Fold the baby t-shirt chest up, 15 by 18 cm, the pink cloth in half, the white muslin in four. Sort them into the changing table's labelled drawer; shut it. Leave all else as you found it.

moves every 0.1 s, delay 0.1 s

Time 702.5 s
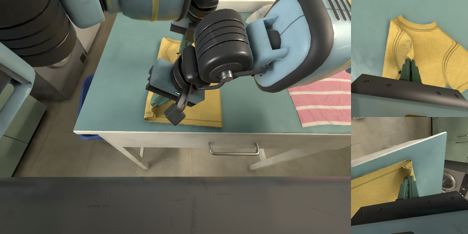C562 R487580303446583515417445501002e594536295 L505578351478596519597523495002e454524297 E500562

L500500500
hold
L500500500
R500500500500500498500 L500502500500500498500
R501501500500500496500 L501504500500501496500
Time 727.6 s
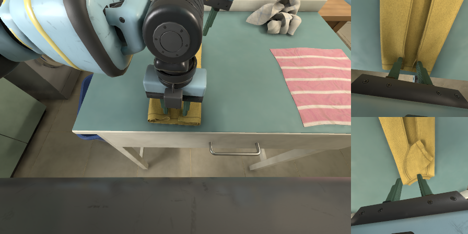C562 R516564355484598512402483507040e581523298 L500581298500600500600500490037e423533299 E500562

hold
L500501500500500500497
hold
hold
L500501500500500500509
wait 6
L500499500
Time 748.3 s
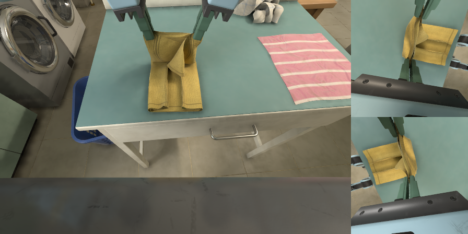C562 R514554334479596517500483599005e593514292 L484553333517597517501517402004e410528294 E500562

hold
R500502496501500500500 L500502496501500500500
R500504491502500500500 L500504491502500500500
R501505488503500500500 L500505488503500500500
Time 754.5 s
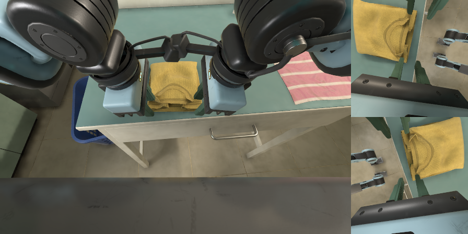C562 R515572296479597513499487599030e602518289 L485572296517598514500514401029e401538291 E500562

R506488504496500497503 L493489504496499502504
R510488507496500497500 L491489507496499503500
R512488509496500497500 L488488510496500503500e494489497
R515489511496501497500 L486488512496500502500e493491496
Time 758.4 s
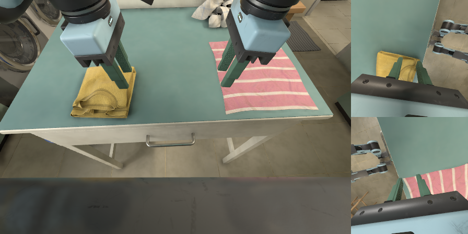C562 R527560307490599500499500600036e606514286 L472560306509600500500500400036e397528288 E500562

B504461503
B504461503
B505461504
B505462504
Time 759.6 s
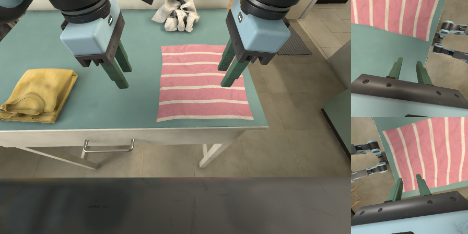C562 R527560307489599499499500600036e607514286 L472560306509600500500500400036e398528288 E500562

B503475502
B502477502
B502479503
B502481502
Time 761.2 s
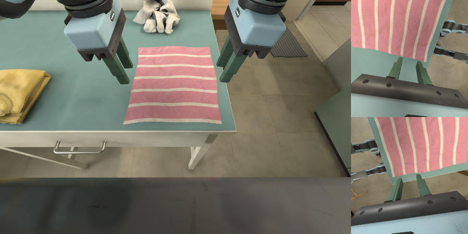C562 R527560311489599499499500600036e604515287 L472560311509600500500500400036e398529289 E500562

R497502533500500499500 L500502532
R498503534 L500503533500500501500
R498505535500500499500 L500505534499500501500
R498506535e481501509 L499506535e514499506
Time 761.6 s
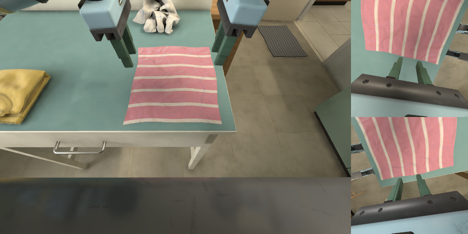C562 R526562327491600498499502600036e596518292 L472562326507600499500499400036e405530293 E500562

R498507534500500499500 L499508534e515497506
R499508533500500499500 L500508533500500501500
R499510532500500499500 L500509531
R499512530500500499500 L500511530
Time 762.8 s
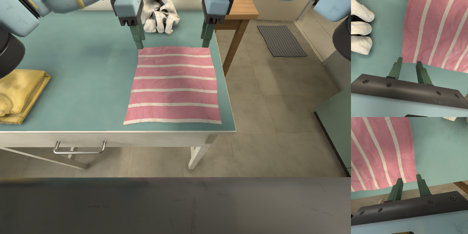C562 R525578361495600496500504600036e571528300 L471578359506600496500496400036e426535299 E500562

R500511505 L500510505
hold
hold
L500500500
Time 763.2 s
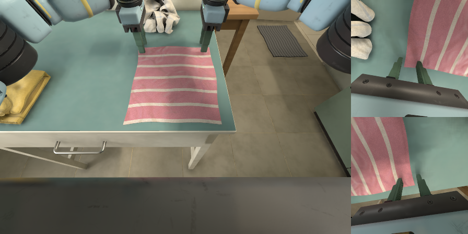C562 R525582362495600496500504600036e570529300 L471582361506600497500497400036e427536299 E500562

R500500500 L500501500
R501502498 L500502499
R501504497 L500504498
R502505496 L500505497
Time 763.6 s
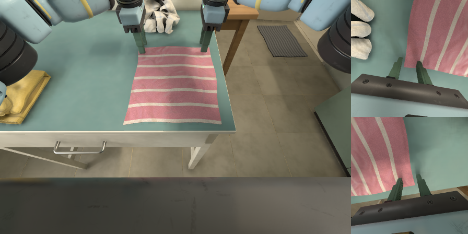C562 R525582362495600496500504600036e570529300 L471582361506600497500497400036e426536299 E500562

R502505496 L500504498
L500502499
hold
R500501500
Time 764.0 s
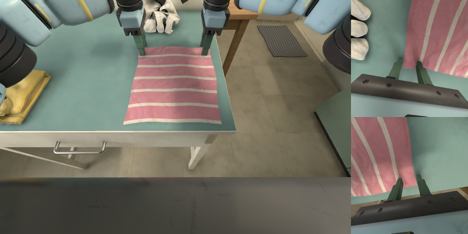C562 R526584361495600496500504600036e573530300 L471583360506600497500497400036e425537299 E500562

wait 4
R500502500
hold
hold
R501502498500500500495 L500502498500500500495
R501502496500500500490 L500502496500500500490
R500502496 L500502495
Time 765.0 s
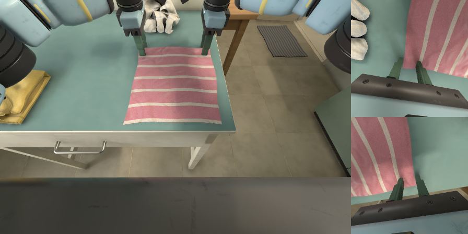C562 R526584360495600497500503600026e573530300 L471583360505600497500497400028e425537299 E500562

R500502497500500500496 L500502497500500500496
R500502498 L500502497
R500502498500500500495 L500502498500500500495
R500502497 L500502497
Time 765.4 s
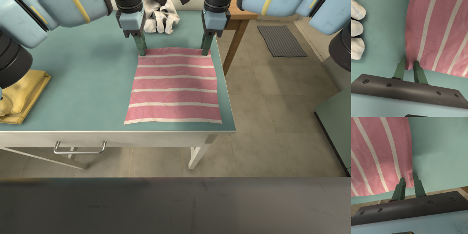C562 R526584359495600497500503600017e575530300 L471583358505600497500497400017e423538299 E500562

R500502498500500500495 L500502497499500500495e498498500
R500502498 L500502497e497497499
R500503498500500500494 L500502498500500500494
R500502497500500500494 L500502498500500500494
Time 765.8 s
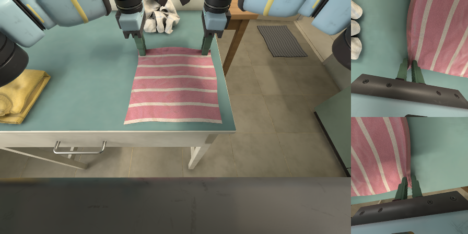C562 R526584357495600497500503600003e576530300 L472583357505600497500497400003e422537299 E500562

R500503498 L499502498500500500495
R500503499
hold
hold
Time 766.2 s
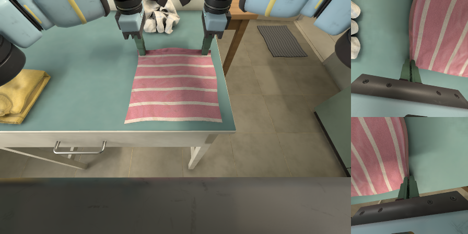C562 R526584357495600497500503600003e577530299 L471583356505600497500497400002e421537298 E500562

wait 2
R500497499 L500497499
R500492498501500500500 L500492498501500500500
R500487498502500500500 L500487498502500500500
R500486497502500500500 L500486497502500500500
R500486496502500500500 L500485496502500500500
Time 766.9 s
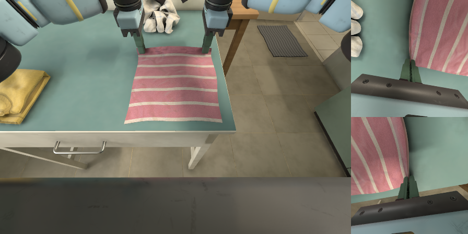C562 R526580356495600499500501600003e579527299 L471579355505600498500498400002e420535298 E500562

R500485495502500500500 L500485495502500500500
R500483493502500500500 L500484493502500500500
R500483492502500500500 L500483492503500500500
R500483490503500501500 L500482491503500499500
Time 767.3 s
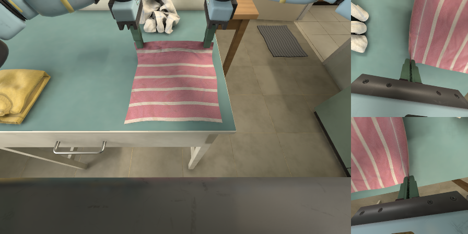C562 R526573353495600502500498600003e582523297 L471572353505600502500502400002e416532297 E500562

R499483489503500501500e511487495 L500483489502499499500e494497499
R500484488502500500500 L500485487502500500500e488491495
R500485486502500500500 L499486486503500500500
R500488483503500500500 L499487484503500499500
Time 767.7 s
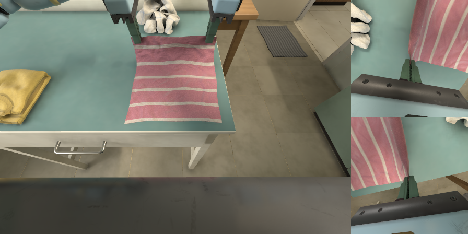C562 R526566348494600506500494600003e587519295 L471565347506600506500506400002e411528295 E500562

R500486482504499501500 L500487482504500499500
R500489480503499501500 L500489480504500500500
R500490479503500501500 L500490479503500500500
R500492477503500500500e515491491 L500491477503500499500
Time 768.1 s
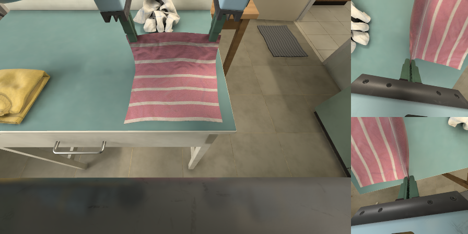C562 R526561341493599511499489599003e592516293 L471560340506599511500511401002e407527293 E500562

R500493476504500500500e513489491 L500493476503500499500
R500495476504500501500 L500496476504500499500
R500499477503500501500 L500499477504500499500
R500501478504499501500 L500502478504500499500
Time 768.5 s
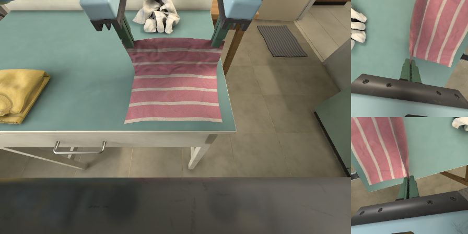C562 R525558331492598517499483599003e599513289 L471557330507598517501517401002e401526290 E500562

R500504477504499500500 L499504477504500500500
R500506477504500500500 L500506476504500500500
R500508478504500501500 L500508477504500499500
R500509479504500501500 L500509479504500499500e489501494
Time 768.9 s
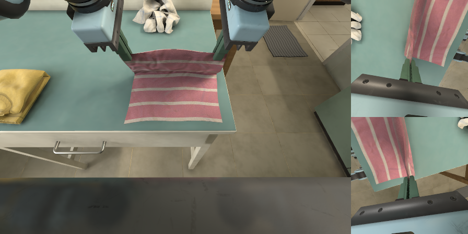C562 R525559321492597523499477597003e603512287 L471559320508597524501524403002e396527288 E500562

R500510479504499501500 L499509480504500499500
R500510481504499500500 L499509481503500499500
R500511483503500500500 L500511483503500500500
R500512484503500500500 L500512484504500500500
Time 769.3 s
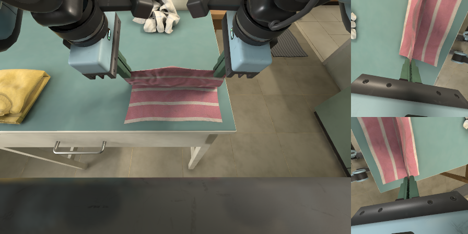C562 R525563312490595530498470595003e607513285 L471563311509595529502529404002e392528286 E500562

R500513485503500501500 L500513485504500500500
R500514487503500501500e502501499 L499514486503500499500
R501515488503500500500 L499514488503500499500
R500513489503499500500 L500514490503500500500
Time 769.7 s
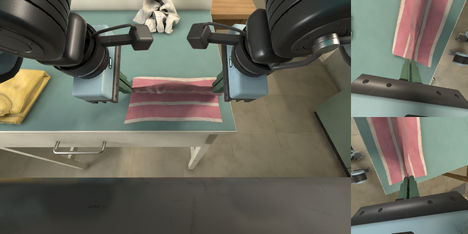C562 R525569305489593534499466594003e608515285 L471569304510593535502535406002e390531285 E500562

R500513491503499500500 L500513491502500500500
R501513492502500500500 L500512492502500500500
R500513493502500500500 L500512493502500500500
R500512494 L500512494502500500500
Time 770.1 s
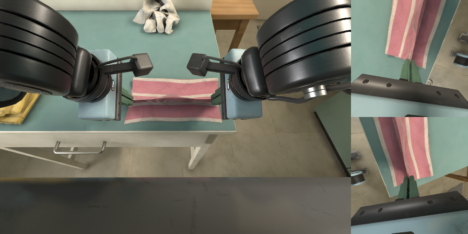C562 R525575301489592538498461592003e608517285 L471575300510592538502538408002e390534285 E500562

R501510495501500500500 L500510495
R501506497 L500506496501500500500
R500502499
hold
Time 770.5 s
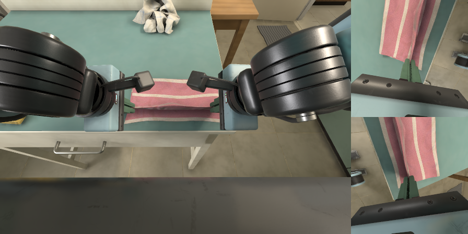C562 R525579299488591540498460592003e607520286 L471579298510591540502540408002e390537285 E500562

hold
hold
R501497504502500500500 L500497504502500500500
R501495507504500500500 L499495507503500500500
R500495507504501500500 L499495506503500500500
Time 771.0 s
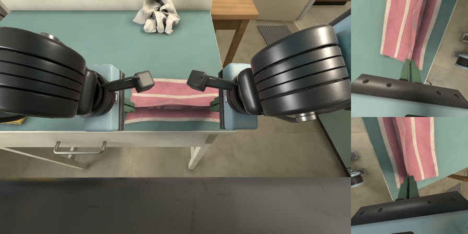C562 R525579300488590542498458591003e607519286 L471578299510590542502542409002e390537285 E500562

R500497505503501499500 L499497504503500501500
R500499503502500499500 L500499503503500501500
R501501501502500500500 L500501501503500500500
R501504500502500500500 L500504500
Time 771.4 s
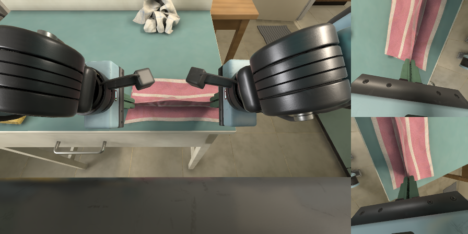C562 R525578302489588545498454589003e607519286 L471577301510588546502546411002e390536285 E500562

R500506500502500500500 L500506499502500500500
R500508499 L500508499
R500509498501500500500 L500509499501500500500
L500506499501500500500
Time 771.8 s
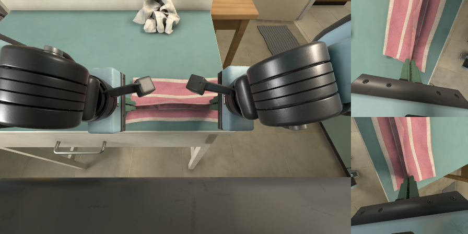C562 R525580302489587547499452588003e607520287 L471580301510587548502548412002e390538285 E500562

hold
hold
hold
hold
R500501498496500500506e502496498 L499502498495500500510e500501499
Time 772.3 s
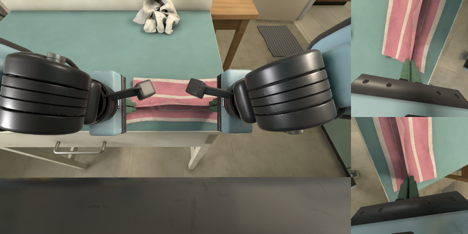C562 R525581301489587548499452588003e606521287 L471580300510587549502549413002e390539285 E500562

R500501497491500500511 L499502496490500500512e497496498
R500501496489500500500 L500502496488500500500
R500500495488500500506 L501501495488500500506
R500501494489500500500 L500501494489500500500
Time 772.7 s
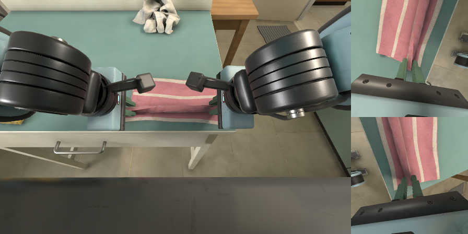C562 R525582299489594534498466594020e607520287 L471581298510594534502534406020e390538285 E500562

R500500494491500500500 L500500494491500500500
R500500493493500500500 L500500494494500500500
R501501493496500500500 L500500493496500500500
R501501492498500500500 L500500492497500500500
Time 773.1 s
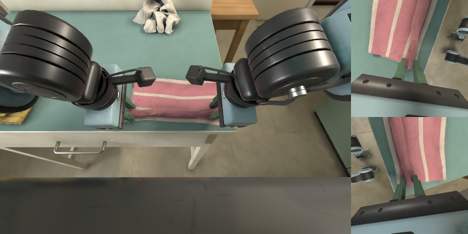C562 R526582297489597524498476597020e608521286 L471581296510597524502524403020e390538285 E500562

R500500491498500500500 L500500491498500500500
R500500490497500500500 L500501490498500500500
R500501490 L500501490498500500500
R500501490498500500500 L500500490497500500500
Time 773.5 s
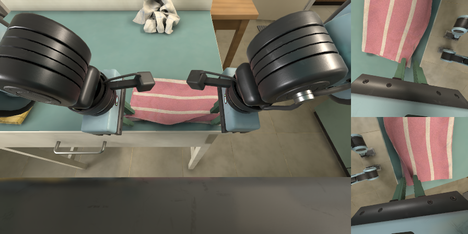C562 R526582293489597521499479598020e608521286 L471582292510597521502521402020e390538285 E500562

R500500490497500500500 L500500490497500500500
R500499492497500500500 L500500492498500500500
R500498493497500500503 L501499493497500500503
R500494494497500500500 L501494493496500500500
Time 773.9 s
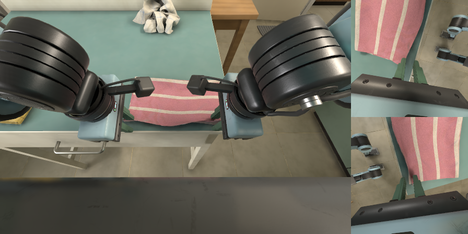C562 R526582289489598516498483599020e608521286 L471581288510598517502517401023e390538285 E500562

R500488495497500500503 L500489494496500500500
R500484495496500500500e500487496 L500486496497500500500
R500483496496500499503e501488497 L500484497497500500504
R500483499496500499500e500492498 L498484499496500501500
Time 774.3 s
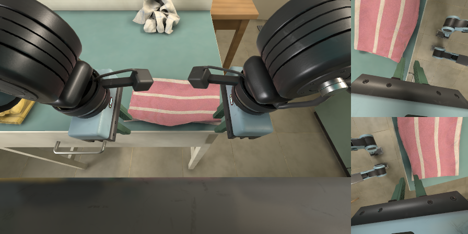C562 R526575286490599511498489599026e608517285 L472575285510599512502511401027e391535285 E500562

R501484502496500499503e500493498 L497485503496500501503e500489499
R503485507496500498500 L496486507496500501500e499490498
R504485511497500498503 L494486510496500502503
R504485514497500498500 L492486514497499502500
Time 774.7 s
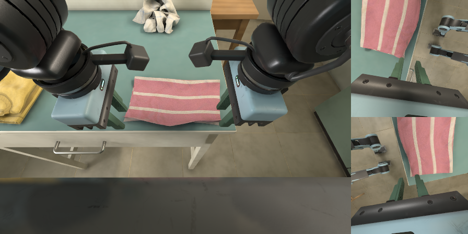C562 R527569288492599506498494600033e608515284 L470569287509599506501506400033e390532285 E500562

R506486517497500498503 L491485518497499502503
R506486521496500498500 L490485521497500502500
R506486522 L491486522497500502500
R504492514498500499500 L494492514498500501500
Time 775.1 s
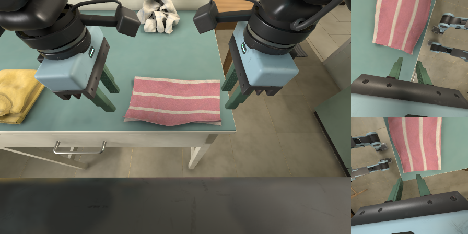C562 R529563297494600501498499600036e608513284 L466563295506600501502501400036e390529284 E500562

L498497504
R500500500
hold
hold
